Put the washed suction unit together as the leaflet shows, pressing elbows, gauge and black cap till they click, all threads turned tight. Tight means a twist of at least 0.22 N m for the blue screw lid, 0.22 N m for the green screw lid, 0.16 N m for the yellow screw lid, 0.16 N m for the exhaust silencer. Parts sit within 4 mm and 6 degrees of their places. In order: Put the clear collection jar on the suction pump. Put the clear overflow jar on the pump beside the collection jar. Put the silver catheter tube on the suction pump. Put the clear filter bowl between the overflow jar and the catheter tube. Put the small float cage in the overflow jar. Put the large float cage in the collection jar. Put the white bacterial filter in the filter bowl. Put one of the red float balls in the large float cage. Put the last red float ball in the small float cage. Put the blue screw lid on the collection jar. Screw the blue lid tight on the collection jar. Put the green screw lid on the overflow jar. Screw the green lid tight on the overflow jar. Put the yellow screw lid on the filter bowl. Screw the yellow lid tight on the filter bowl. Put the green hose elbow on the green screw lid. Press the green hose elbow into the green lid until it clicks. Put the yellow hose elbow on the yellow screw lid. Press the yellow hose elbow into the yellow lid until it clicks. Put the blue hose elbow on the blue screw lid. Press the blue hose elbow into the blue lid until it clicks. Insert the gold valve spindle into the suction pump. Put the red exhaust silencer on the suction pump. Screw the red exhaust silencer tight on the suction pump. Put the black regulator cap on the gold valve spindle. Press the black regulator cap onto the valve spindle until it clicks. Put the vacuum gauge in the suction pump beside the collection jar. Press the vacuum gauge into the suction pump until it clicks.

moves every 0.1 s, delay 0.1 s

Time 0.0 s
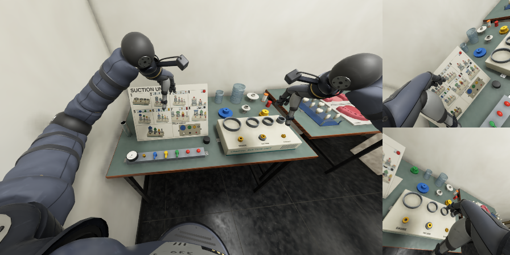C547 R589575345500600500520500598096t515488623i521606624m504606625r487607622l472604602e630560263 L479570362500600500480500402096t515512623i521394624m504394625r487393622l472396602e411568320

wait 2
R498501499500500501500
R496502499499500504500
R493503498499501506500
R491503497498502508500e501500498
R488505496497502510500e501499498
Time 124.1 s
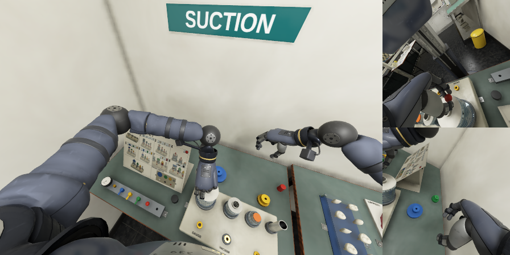C547 R581612326500600500437500578042t515518624i524575626m506575625r490540566l479539560e636571239 L512629295500600500513501599014t515469624i524440625m506440626r490458556l478458551e440569328

L519504503501501500500
L508505501
hold
hold
hold
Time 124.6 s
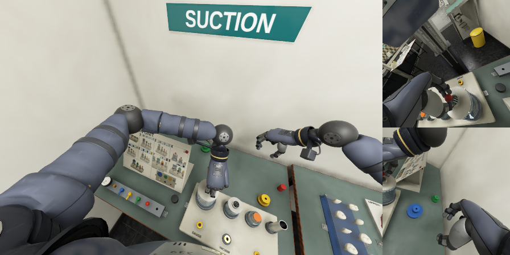C547 R581612326500600500437500578042t515518624i524575626m506575625r490540566l479539560e636571239 L520630297500600500515500599014t515469624i524440625m506440626r490458556l478458551e451569328

hold
L500503500
L500507499
L500507499
L500506500
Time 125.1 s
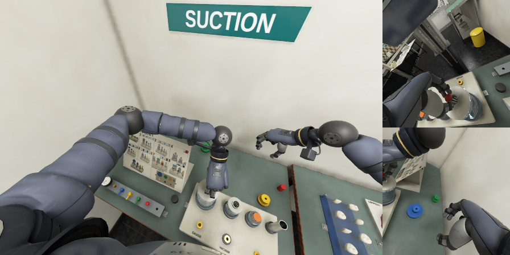C547 R581612326500600500437500578042t515518624i524575626m506575625r490540566l479539560e636571239 L520632296500600500515500599014t515469624i524440625m506440626r490458556l478458551e451570328

L500505500
L500505500
L500505500
L500504500
L500502500
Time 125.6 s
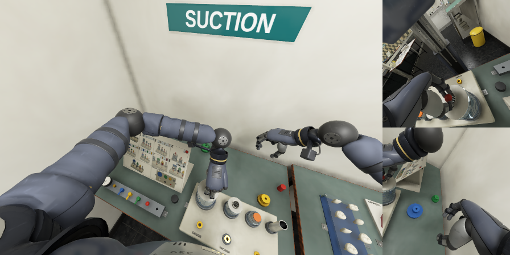C547 R581612326500600500437500578042t515518624i524575626m506575625r490540566l479539560e636571239 L520634297500600500515500599014t515469624i524440625m506440626r490458556l478458551e451571328

hold
hold
Lt500494498i499503499m500504498
Lt500498500i500501500m500501500
Lt500501500i500499500m500499500
Lt500502500i500498500m500498500
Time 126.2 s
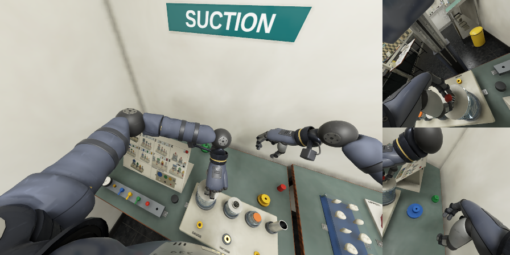C547 R581612326500600500437500578042t515518624i524575626m506575625r490540566l479539560e636571239 L520635297500600500515500599015t515470625i524440625m506440626r490458556l478458551e451572328

Lt500503500i500496500m500496500
Lt500504500i500495500m500495500
Lt500508500i500491500m500490500r500501502l501502502
Lt500506499i500492500r500502506l500501503
Lr500500505l500501504
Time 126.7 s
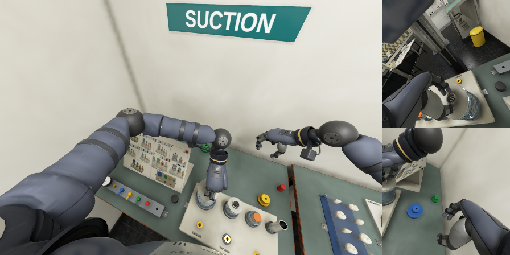C547 R581612326500600500437500578042t515518624i524575626m506575625r490540566l479539560e636571239 L520635297500600500515500599030t515477625i524432625m506431626r490458558l478459552e451572328

Lt500501500r500501503l500501503
Lr500500502l501502504
Lr500500502l501501504
L500498499r500500502l501501503
L500491499r500500502
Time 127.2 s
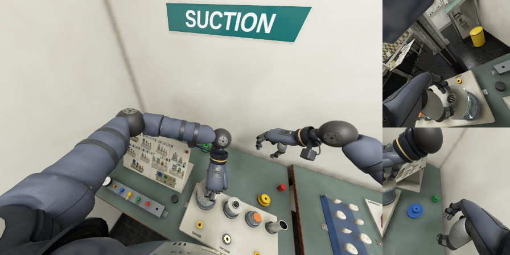C547 R581612326500600500437500578042t515518624i524575626m506575625r490540566l479539560e636571239 L520635297500600500515500599036t515479624i524428625m506428626r490459563l479461558e451572328

L500484500r500500502l500500501
L498481500500501500500r500500502
L495483500
L486491499500502500500
L475501499500504500500e479496501
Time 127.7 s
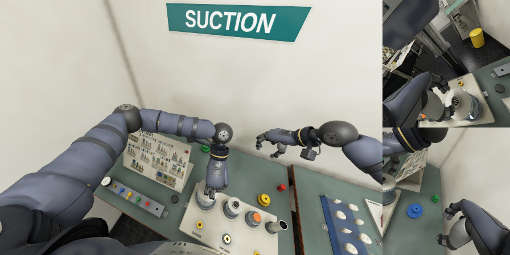C547 R581612326500600500437500578042t515518624i524575626m506575625r490540566l479539560e636571239 L518627296500600501516499599036t515479624i524428625m506428626r490459566l479461560e450568329

L463512498499506500500e472500499
L457519498499507500500
L454524497500508500500
L453525497500509500500
L454526498500510500500
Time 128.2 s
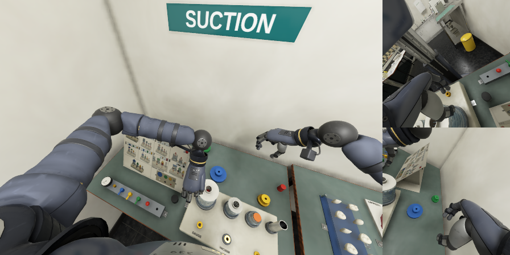C547 R581612326500600500437500578042t515518624i524575626m506575625r490540566l479539560e636571239 L497635295500600500528500596036t515479624i524428625m506428626r490459566l479461560e435570327

L454527498500510501500e470504491
L454528498500510501500e471503490
L455528498500510500500e472504488
L455528497500510500500e473505487
L456529497500510501500e474504487
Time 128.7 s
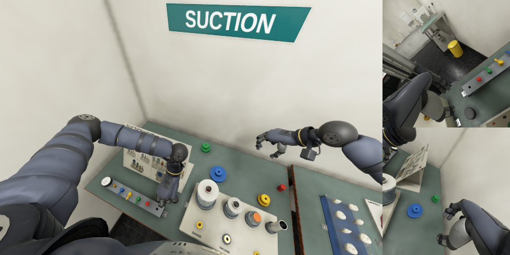C547 R581612326500600500437500578042t515518624i524575626m506575625r490540566l479539560e636571239 L473651294501600500545500589036t515479624i524428625m506428626r490459566l479461560e417573322

L456530498500509501500e476505486
L458530498500509500500e478504486
L462530498500508500500
L467529499500506500500
L477524499500505501500
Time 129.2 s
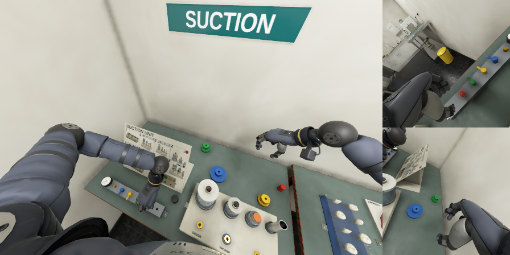C547 R581612326500600500437500578042t515518624i524575626m506575625r490540566l479539560e636571239 L450667294500600500559500581036t515479624i524428625m506428626r490459566l479461560e404575314

L487518499
L496509500501502500500
L499503500
L500500500500500500500
hold
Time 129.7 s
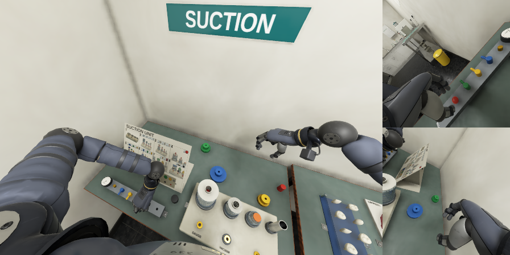C547 R581612326500600500437500578042t515518624i524575626m506575625r490540566l479539560e636571239 L445673293500600500563500578036t515479624i524428625m506428626r490459566l479461560e402578312

hold
L500506500
L500512500
L500516500
L500517501
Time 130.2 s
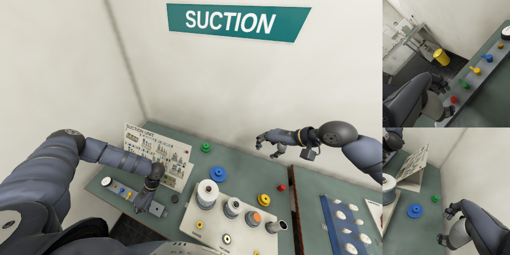C547 R581612326500600500437500578042t515518624i524575626m506575625r490540566l479539560e636571239 L445677293500600500563500578036t515479624i524428625m506428626r490459566l479461560e403579312

L499515500
L500511500
L500506500
L500502500
hold
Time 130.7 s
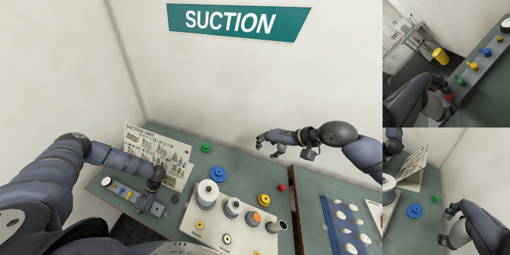C547 R581612326500600500437500578042t515518624i524575626m506575625r490540566l479539560e636571239 L445683294500600500562500578036t515479624i524428625m506428626r490459566l479461560e406583312

hold
Lt500495500i500504500m500506499
hold
Lt500495500i500504500m500506500
Lt500495500i500504500m500505500
Lt500496500i500504500m500504500
Lt500496500i500504500m500505500
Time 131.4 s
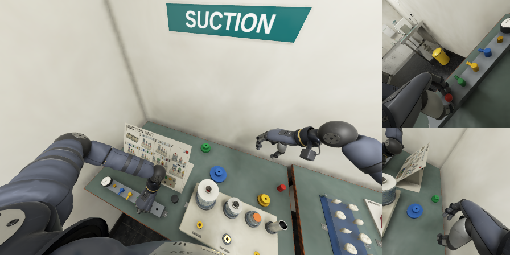C547 R581612326500600500437500578042t515518624i524575626m506575625r490540566l479539560e636571239 L445683294500600500562500578024t515473624i524433625m506435625r490459566l479461560e406583312

Lt500496500i500504500m500505500
Lt500496500i500504500m500505500
Lt500500499i500505500m501500500
Lt500500499i500505500
Lt500495499i499501500m500503499
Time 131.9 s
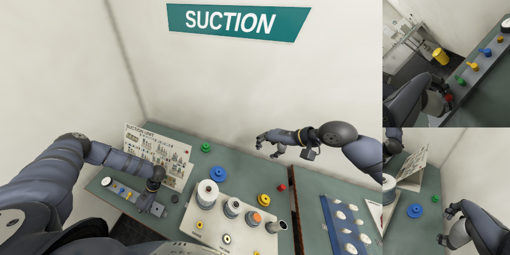C547 R581612326500600500437500578042t515518624i524575626m506575625r490540566l479539560e636571239 L445683294500600500562500578015t515469625i524438625m506439626r490459566l479461560e406583312

Lt501489498i499501499m499506498r500500497l500500498
L500497500t501491499m499505499l501500497
L500491500m500504498r500500497
L500482500500499500500t500494498i499503499r500500497l501499497
L501474499500497500500r500500497
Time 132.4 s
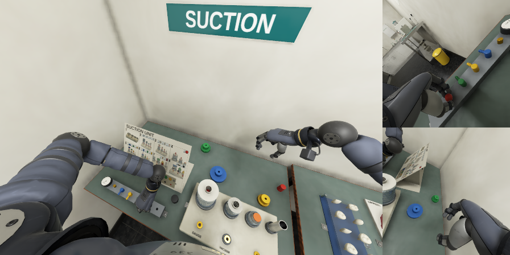C547 R581612326500600500437500578042t515518624i524575626m506575625r490540566l479539560e636571239 L445681294500600500562500578014t516468625i524438625m506440626r490459563l479461557e405582312

L503466499500494500500e488480501
L506459499500492500500t500493498r500499498l500499498
L509455499500491500500t500492498m500505498r500499498
L514455499500491500500t500491498i500504499r500499498l500499498
L518458498499491500500r499499498l500499498
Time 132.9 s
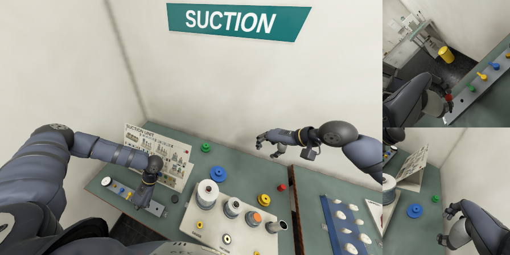C547 R581612326500600500437500578042t515518624i524575626m506575625r490540566l479539560e636571239 L448662293500600501553499585014t516469624i524438625m506440625r490459560l479459554e398572311

L521463498499490500500r499499498
L526467498500490500500r500499498l500499498
L530471498500491500500r500499498e516491513
L535474497499490500500
L540477497500489500500
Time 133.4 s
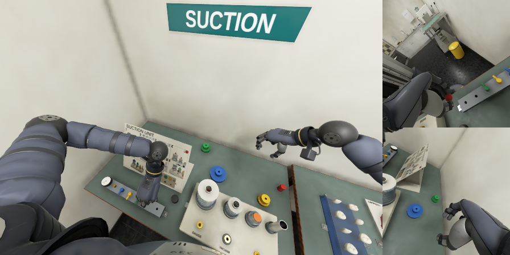C547 R581612326500600500437500578042t515518624i524575626m506575625r490540566l479539560e636571239 L460642292500600500538500593014t516468624i524439625m506440625r490457557l478458551e401566315

L543481496500488500500
L545485496500488500500
L548489496500488500500e535502516
L552491495500487499500e539502515
L555493495500486499500e540503513
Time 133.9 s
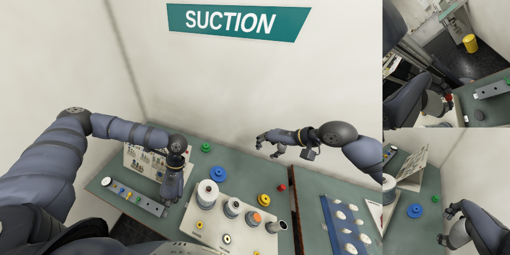C547 R581612326500600500437500578042t515518624i524575626m506575625r490540566l479539560e636571239 L483632290499600500517500599014t516468624i524439625m506440625r490457556l478458551e417566323

L555494495500486499500
L555494495500487499500
L554495495500487499500
L554497495500487499500e541503503
L554499496500488499500e542501501
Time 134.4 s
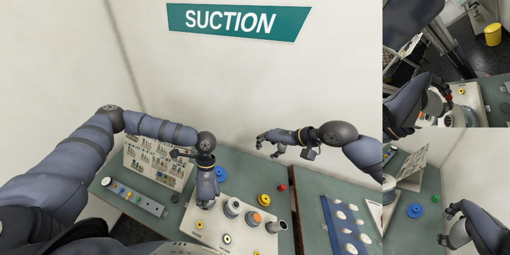C547 R581612326500600500437500578042t515518624i524575626m506575625r490540566l479539560e636571239 L513629287499600500492500600014t516468624i524439625m506440625r490457556l478458551e439569328

L554502496500488499500
L552507496500489499500
L545512496501491500500
L536518497501492500500
L524522499501493499500
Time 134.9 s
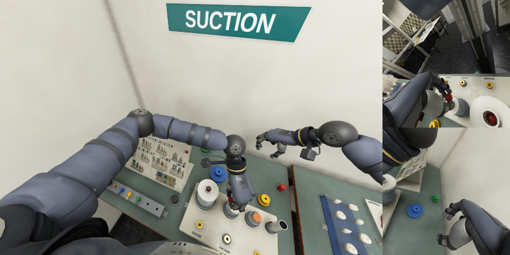C547 R581612326500600500437500578042t515518624i524575626m506575625r490540566l479539560e636571239 L541631284499600499471500596014t516468624i524439625m506440625r490457556l478458551e462572326

L512522500500495499500e508509495
L504516500500497499500e504506497
L501507500
hold
hold
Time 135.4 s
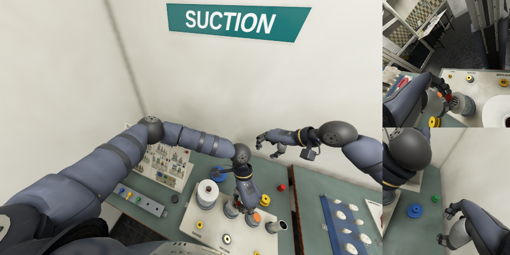C547 R581612326500600500437500578042t515518624i524575626m506575625r490540566l479539560e636571239 L548640284500600499463500593014t516468624i524439625m506440625r490457556l478458551e468576323

hold
hold
L499503501
L499505502
L500506502
L500506501
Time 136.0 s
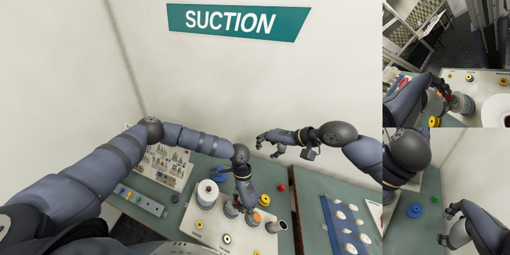C547 R581612326500600500437500578042t515518624i524575626m506575625r490540566l479539560e636571239 L548641284500600500463500593014t516468624i524439625m506440625r490457556l478458551e467577323

L500506500
L500505500
L499505500
L499505500
L500504500
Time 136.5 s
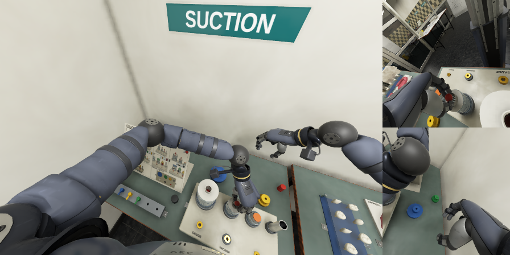C547 R581612326500600500437500578042t515518624i524575626m506575625r490540566l479539560e636571239 L548644285500600500463500593014t516468624i524439625m506440625r490457556l478458551e467579323

hold
hold
hold
R492507502500497500500t500494500i500506500m500506500 Lt500495499i499502499m500502499
R483515504500493500500 L499499500t500501500i500501500m500501500
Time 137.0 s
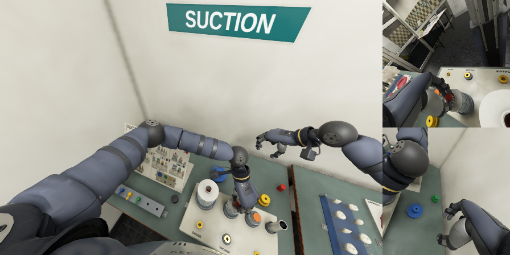C547 R581612326500600500437500578042t515518624i524575626m506576625r490540566l479539560e636571239 L548645285500600500463500593014t516468624i524439625m506440625r490457556l478458551e467580322

R475522506500488500500 Lt500501500i500498500m500498500
R471527507501485500500 L500498500t500503500i500497500m500497500
R469530507500484500500 L500491500t500503500i500496500m500496500
R469531507500483500500 L500483500t500507500i500492500m500491500r500501502l500501501
R471531506500482500500 L498479501500499500500r500500504l501503503
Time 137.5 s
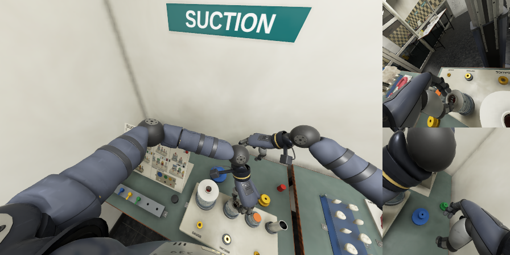C547 R566626329500600500420500560053t515513624i524581626m506581625r490540566l479539560e630580249 L548642284500600500464500593022t515472625i524435625m507436626r490457556l478458551e467579323

R473532506501482500500 L494477504500496500500r500501503l500501504e491483508
R476532506501482500500 L485476511500491500500r500502506l500501503e476481511
R477533505500482500500 L475476518500487500500l500501505
R478534505500482500500 L468478523500484500500r500499503
R479536504500482500500 L466480525500482500500r500500502l501501504
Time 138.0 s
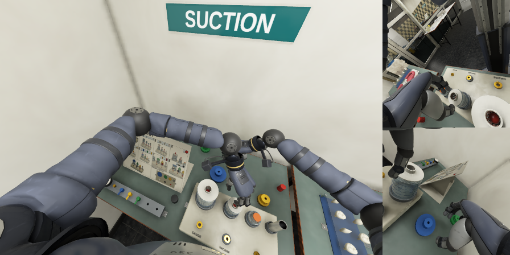C547 R553644332499600500404499529053t515513624i524581626m506581625r490540566l479539560e619591261 L540630290500600500450500587033t515477625i524429625m507429626r490460563l478461557e457570327

R482538504501483499500 L466482525500481500500r500500502
R485540503501483499500 L468483523500481500500
R489541503500484500500 L469485523500482500500e455483496
R493539502500485500500 L469486523500482501500
R496530501501489500500 L470487523499482501500
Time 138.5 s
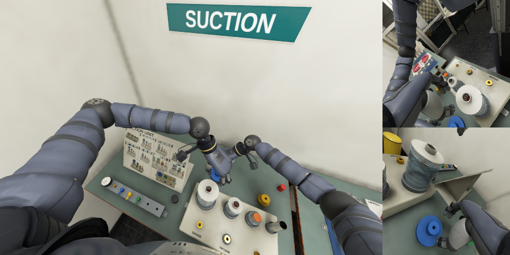C547 R545663334500600500400500501053t515513624i524581626m506581625r490540566l479539560e606600270 L525621302501600500425500567033t515478625i524429625m507429626r490459565l479461560e431562328

R498520500501493500500 L470487522500482500500
R499510500 L470487522500482500500
R500503500500499500500 L471487521500482500500
L471487521500482500500
R500499500 L471488522500481501500e469487482
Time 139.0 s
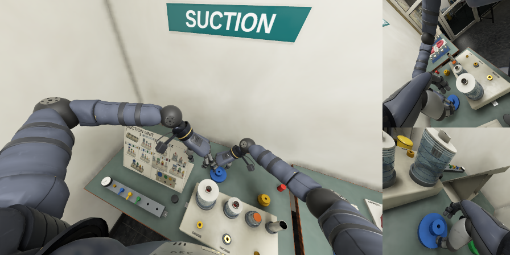C547 R544673335500600500401500489053t515513624i524581626m506581625r490540566l479539560e600603273 L507613316500600500406500534033t515478625i524429625m507429626r490459565l479461560e409557321

L470488523500481501500e469488480
L470487523500482500500e472491479
L470487522500482500500e473493478
L469487522500482500500e475492478
L468487523500482500500
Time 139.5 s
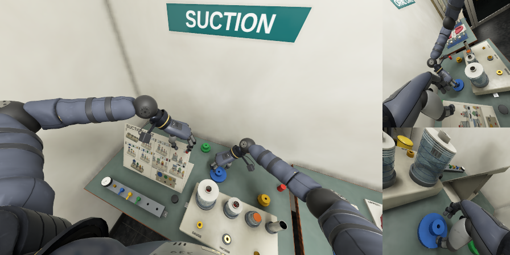C547 R544673335500600500401500489053t515513624i524581626m506581625r490540566l479539560e600603273 L491607328500600500400500500033t515478625i524429625m507429626r490459565l479461560e392552310

L468486524500482501500
L467486525500482501500
L466485526500482500500
L466486525500483500500
L469487523500484501500
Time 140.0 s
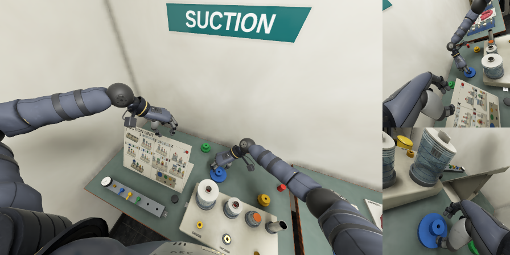C547 R544673334500600500401500489053t515513624i524581626m506581625r490540566l479539560e600603273 L475600340500600500405500470033t515478625i524429625m507429626r490459565l479461560e381549298

L476489519501488501500
L484492513501493500500
L492497507500497500500
L498499502
L500500500
